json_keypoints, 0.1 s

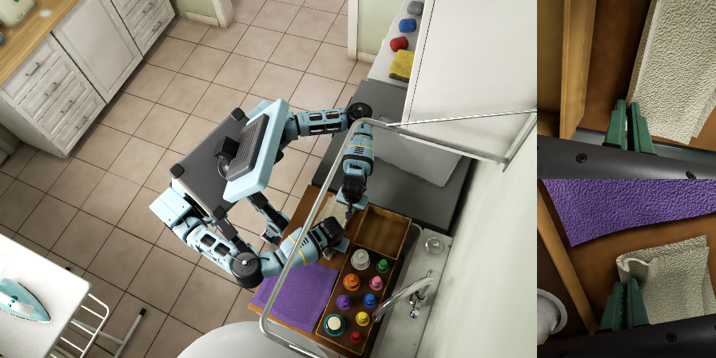R 514 68 46, -1 1 -100, -96 -27 0, 5. L 466 243 46, 1 0 -100, -96 -28 0, 5. Base. Camera 879 -318 1596, -43 25 -87, 72 68 -16
{"right": {"points": [515.0, 67.5, 165.8, 526.2, 71.8, 45.8, 502.3, 65.1, 45.9]}, "left": {"points": [465.5, 243.3, 166.0, 454.1, 239.3, 46.0, 478.1, 246.3, 46.1]}, "base": [0.0, 0.0, 0.000]}

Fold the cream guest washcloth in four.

{"right": {"points": [515.1, 68.0, 164.8, 526.0, 71.8, 44.8, 502.5, 65.1, 44.9]}, "left": {"points": [466.0, 243.4, 166.0, 454.8, 240.0, 46.0, 478.8, 247.0, 46.1]}, "base": [0.2, -0.2, 0.000]}
